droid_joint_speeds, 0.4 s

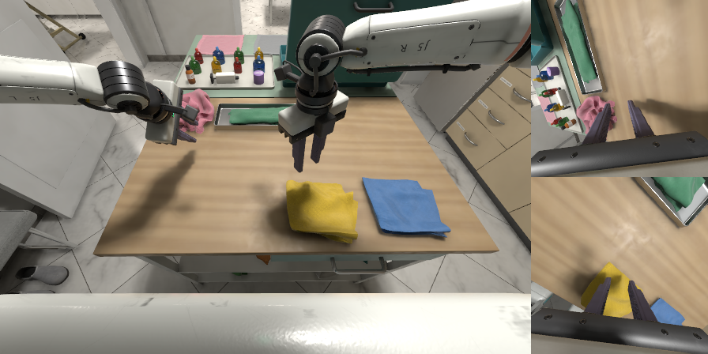R joints 106 24 -108 97 -79 82 39, 455 -104 928, 0 -9 -100, 51 -86 8, 41. L joints 110 45 -124 107 -115 51 -23, 582 214 915, 54 -5 -84, -83 11 -54, 39. Torso joints 353. Base. Head 0 55. Camera 142 0 1311, 57 0 -82, 0 -100 0

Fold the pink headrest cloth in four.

[0.00, 0.00, 0.00, 0.00, 0.00, 0.00, 0.00, 0.68, -0.09, -0.05, 0.03, -0.17, -0.12, 0.02, 0.24, 0.69, 0.000, 0.000, 0.000, 0.000, 0.00, 0.00]
